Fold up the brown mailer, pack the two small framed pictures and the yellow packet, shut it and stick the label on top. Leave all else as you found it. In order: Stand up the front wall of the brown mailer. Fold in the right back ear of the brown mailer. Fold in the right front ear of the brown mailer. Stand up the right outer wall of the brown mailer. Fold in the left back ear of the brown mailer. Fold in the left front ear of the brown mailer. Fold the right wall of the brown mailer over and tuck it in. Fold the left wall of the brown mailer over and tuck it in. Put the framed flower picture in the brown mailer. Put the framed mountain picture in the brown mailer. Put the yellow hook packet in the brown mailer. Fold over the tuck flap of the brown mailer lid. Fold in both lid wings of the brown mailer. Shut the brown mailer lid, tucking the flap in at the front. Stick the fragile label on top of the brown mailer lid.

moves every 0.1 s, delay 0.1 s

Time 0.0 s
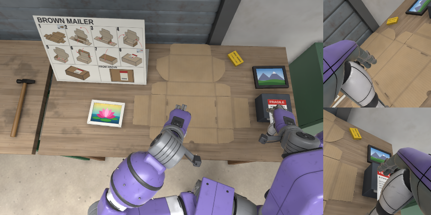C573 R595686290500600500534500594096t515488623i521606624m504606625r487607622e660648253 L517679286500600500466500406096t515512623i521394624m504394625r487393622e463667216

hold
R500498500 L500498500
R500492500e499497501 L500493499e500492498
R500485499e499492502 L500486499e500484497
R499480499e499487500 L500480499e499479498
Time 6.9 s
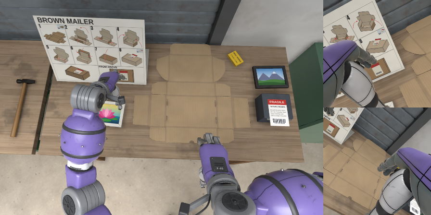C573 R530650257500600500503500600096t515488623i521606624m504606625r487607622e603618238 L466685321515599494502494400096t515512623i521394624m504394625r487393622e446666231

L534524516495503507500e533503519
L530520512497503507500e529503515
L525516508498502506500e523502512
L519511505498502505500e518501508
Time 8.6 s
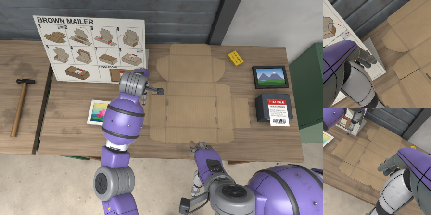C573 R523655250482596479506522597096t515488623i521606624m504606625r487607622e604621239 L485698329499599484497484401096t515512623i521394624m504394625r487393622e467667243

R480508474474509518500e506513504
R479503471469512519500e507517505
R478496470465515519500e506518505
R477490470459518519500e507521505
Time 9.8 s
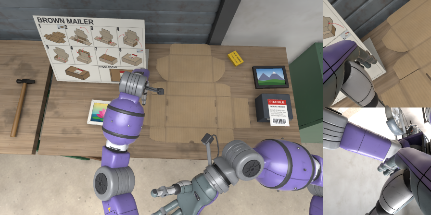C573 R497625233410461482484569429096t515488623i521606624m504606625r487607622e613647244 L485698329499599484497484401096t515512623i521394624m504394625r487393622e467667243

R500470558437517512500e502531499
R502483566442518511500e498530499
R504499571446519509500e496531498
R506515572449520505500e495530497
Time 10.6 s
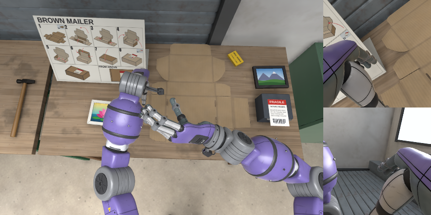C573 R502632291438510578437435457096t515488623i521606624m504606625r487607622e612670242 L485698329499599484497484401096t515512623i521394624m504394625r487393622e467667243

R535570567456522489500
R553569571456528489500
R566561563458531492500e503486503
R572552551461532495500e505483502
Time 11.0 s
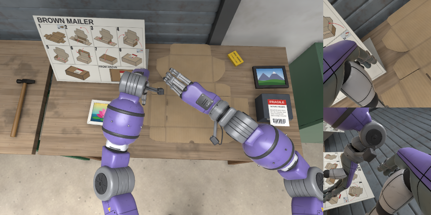C573 R521664320471568567424440527096t515488623i521606624m504606625r487607622e611672242 L485698329499599484497484401096t515512623i521394624m504394625r487393622e467667243

R574545537465532496500e503484502
R572539525468531497500e503486501
R569532515472530499500e503487502
R563525507475528500500e503488501
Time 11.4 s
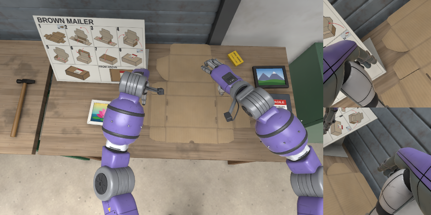C573 R553684333498595530449473582096t515488623i521606624m504606625r487607622e612665243 L485698329499599484497484401096t515512623i521394624m504394625r487393622e467667243

R554518501479526500500e502489500
R547515496482523500500e502491501
R539511494484519500500e500492501
R532509494487516500500e500493501
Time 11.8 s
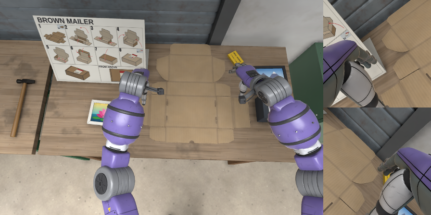C573 R576693331502600499483501599096t515488623i521606624m504606625r487607622e614661243 L485698329499599484497484401096t515512623i521394624m504394625r487393622e467667243

R524506494490513500500
R517504495493510500500
R510501496496506500500
R505500498
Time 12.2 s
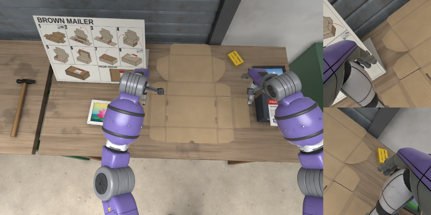C573 R585695328499599485501515599096t515488623i521606624m504606625r487607622e614659243 L485698329499599484497484401096t515512623i521394624m504394625r487393622e467667243

hold
hold
R500504501m500499500r500499500 L500504501m500501500r500501500
R500524504500501500500t500506501i500494501m500494500r500494500 L500521506t500494501i500506501m500506500r500506500
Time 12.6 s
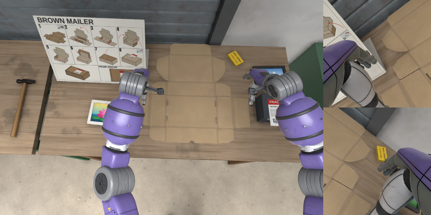C573 R586695328500599485502515599096t515488623i521606624m504606625r487607622e614659243 L485698329500599484497484401096t515512623i521394624m504394625r487393622e467667243

R500544507t500511501i500489501m500488500r500488500 L500538512501499500500t500489501i500511501m500512500r500512500
R500549507t500512501i500488501m500488500r500488500 L501543511t500488501i500512501m500512500r500512500
R500545506500500499500t500513500i500488500m500488500r500488500 L501541507t500487500i500512500m500512500r500512500
R500540504t500512500i500488500m500488500r500488500 L500538504t500488500i500511500m500512500r500512500
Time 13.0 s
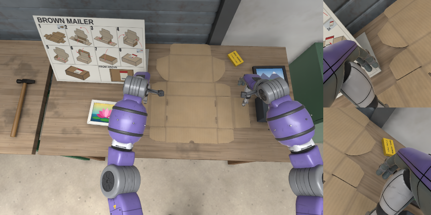C573 R586713330500599484503516599079t515499624i521594626m504594625r488594622e612665243 L485713333500599484498484401079t515501624i521406626m504406625r488406622e471671243

R500538502500500500500t500512500i500489500m500488500r500488500 L500536503t500488500i500511500m500512500r500512500
R501523502t500511500i500489500m500488500r500488500 L500521502t500489500i500511500m500512500r500512500
Rt500509500i500496500m500498500r500495500 L500507500t500491500i500504500m500502500r500505500
Rt500499500m500499500 Lt500501500m500501500
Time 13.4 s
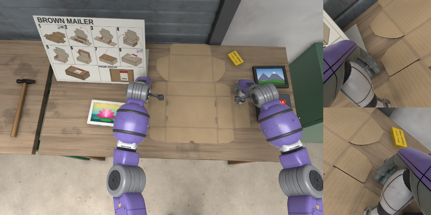C573 R587725332500599484503516599051t515514624i521579626m504580625r488580622e607671243 L485725334500599485498485401051t515486624i521420626m504420625r488420622e475675243

Rt500502500i500498500m500497500r500498500 Lt500498500i500502500m500502500r500502500
Rt501511498i500492499m500494499r500498500 Lt500489498i500509499m500506499r500502500
Rt500502500i500497500m500498500 Lt500498500i500503500m500502500
Rt500499500m500499500 Lt500501500m500501500
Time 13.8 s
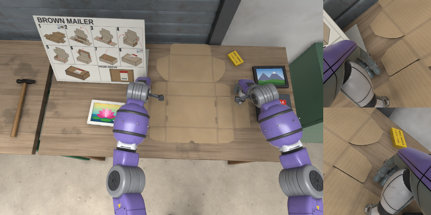C573 R587725331500599484503516599040t516520624i521575625m504576625r488578622e607671243 L485725334500599485498485401040t515480624i521426625m504423625r488422622e474675243

R500502500 L500502500
R500504500 L500504500
R499506500i500501500 L500506500
R499506500 L500506501
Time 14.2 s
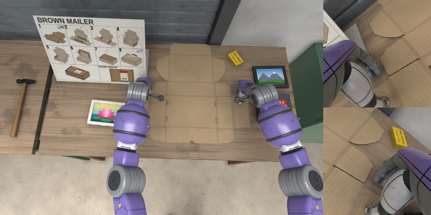C573 R587726331500599484503516599044t515517624i521576626m504577625r488578622e607672243 L485726334500599485498485401045t515483624i521424626m504423625r488422622e475676243

R500506500 L500506501
R500506500 L501505500
R500506500 L500506499
R500500500 L500500500
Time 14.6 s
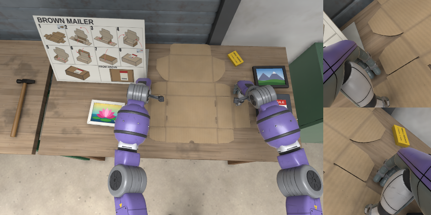C573 R586728332500599484503516599045t515517624i521576625m504576625r488578622e606673243 L485728334500599485498485401045t515483624i521424625m504423625r488422622e475676243

hold
hold
hold
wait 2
R499501494500499500500 L500501494
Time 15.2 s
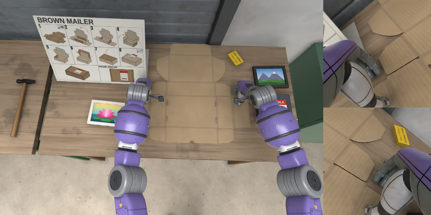C573 R587728332500599484503516599045t515517624i521577625m504576625r488578622e606673243 L485728334500599485498485401045t515483624i521423626m504423625r488422622e475676243

R499501486 L499502487499501500500
R500501478 L498502479
R499502474 L499503474
R499502471 L498503471
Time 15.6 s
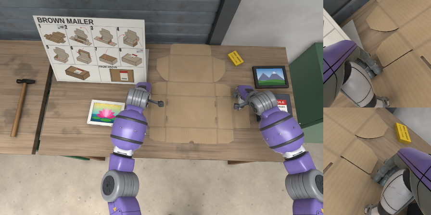C573 R586728325500599485502515599045t515516624i521577625m504577625r488577622e614676240 L485728328499599485498485401045t515483624i521422626m504423625r488422622e469681239

R499502470 L498503469
R498502470i500499500 L497503469
R496502471 L495503470
R493502471e517503488 L493503470i500502499
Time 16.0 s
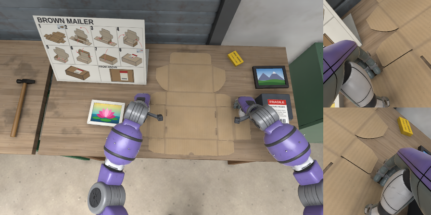C573 R585728312500599486502514599045t515516624i521578625m504577625r488577622e626681233 L484728315499599486498486401046t515483624i521422626m504423625r488422622e458688230

R491502471 L491503470
R490502472m500501500 L490502471
R490502473 L489502472
R490502473i500498499 L489502472
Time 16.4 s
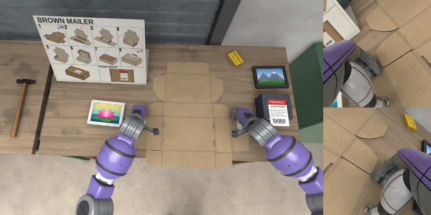C573 R581728300500599486502514599045t515516624i521577625m504577625r488577622e633682228 L480728302499599485498485401045t515483624i521423625m504423625r488422622e448691220

R489502472 L488502472i500501501e478496478
R490501473i500498500m500499500 L489501473
R490501475 L489502474
R492501481 L492502479
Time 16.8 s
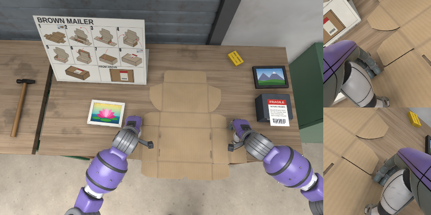C573 R577729288500599485502515599045t515516624i521576625m504577625r488577622e636685225 L476728291499599485498485401045t515483624i521423625m504423625r488422622e439690211

R495499487 L494501485
R498492495i501500500 L497493494
R499484502 L499485501
R500487503i500501500 L499487503
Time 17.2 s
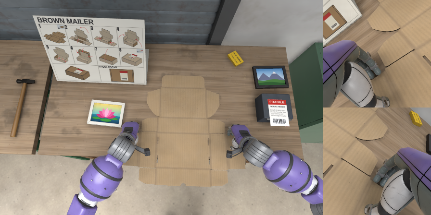C573 R575726283500599485502515599044t515516624i521576625m504577625r488577622e637685223 L474726286500599485498485401044t515483624i521424626m504423625r488422622e434688206

R500495501 Li500499500
hold
hold
B497502500
B488509500
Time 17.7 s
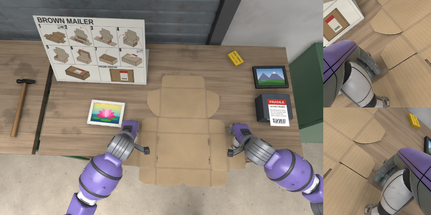C573 R575724284500599484502516599045t515516624i521576625m504577625r488577622e637684224 L473724286499599484498484401045t515483624i521423626m504423625r488422622e435687207

R499499499 B477517500
L498499497 B471522500
B472520500
B481514500
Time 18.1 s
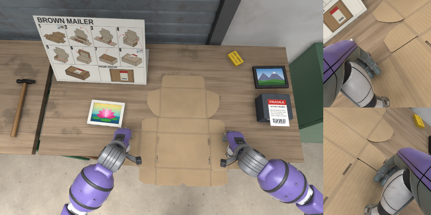C573 R567723274500599484502516599045t515516624i521576625m504577625r488577622e630684216 L466724276500599484498484401045t515483624i521423626m504423625r488422622e428687199

hold
hold
hold
hold
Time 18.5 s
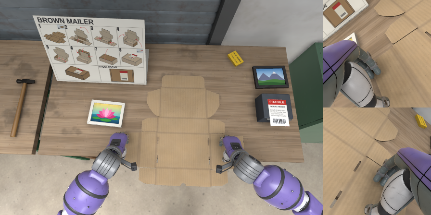C573 R565724272500599484502516599045t515516624i521576625m504577625r488577622e626684212 L464724274500599484497484401045t515483624i521423626m504423625r488422622e424687194

hold
hold
hold
hold
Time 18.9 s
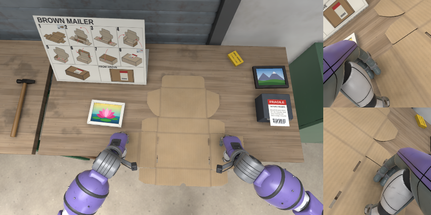C573 R565724271500599484502516599045t515516624i521576625m504577625r488577622e627684212 L464724274500599484498484401045t515483624i521423626m504423625r488422622e425687194

hold
R501496501503490501500 L510497512499508500500t500496500i500505500m500504500r500505500
R503493502505479502500 L519494524499517500500t500495500i500506500m500505500
R504493502506476502500 L524492528499520501500i500506500m500505500r500505500
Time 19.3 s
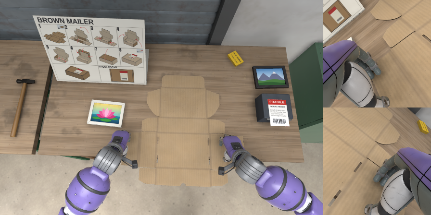C573 R565722272501599487491513599045t515516624i521576625m504577625r488577622e628684211 L466723277498599483489483402041t515482624i521426626m504425625r488425622e426688196

R503493502506476502500 L523492527499520501500t500496500i500506500m500505500r500505500
R502493501506476502500 L522492527499520500500t500496500i500506500m500505500r500505500
R501494498506477503500 L522493527499519500500i500506500m500505500r500505500
R495495489510482505500 L524494526499520501500t500496500i500506500m500505500r500505500
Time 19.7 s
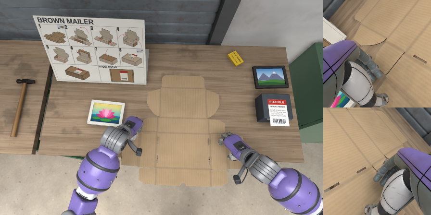C573 R567720272501600497456503590045t515516624i521576625m504577625r488577622e634681206 L476720289492598483460481410029t515477624i521433626m504432625r488431622e437686210

R488497478514490508500 L524497522499520501500t500496500i500506500m500505500r500505500
R481499465518496511500 L522500516499520501500t500496500i500506500m500505500r500505500
R476501457520499513500 L520502510499519502500t500496500i500506500m500505500r500505500
R473502452521499515500 L522505506499520502500t500496500i500506500m500505500r500505500
